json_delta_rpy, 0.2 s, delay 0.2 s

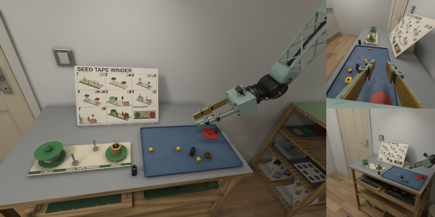R 585 -550 124, 82 -7 -56, -8 -100 1, 44. Base. Camera 908 -19 560, -20 -80 -56, -98 17 10

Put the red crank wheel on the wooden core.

{"arm": {"position": {"x": -43.1, "y": -5.7, "z": -11.3}, "rotation": {"roll": -0.1, "pitch": -0.1, "yaw": -0.4}}}
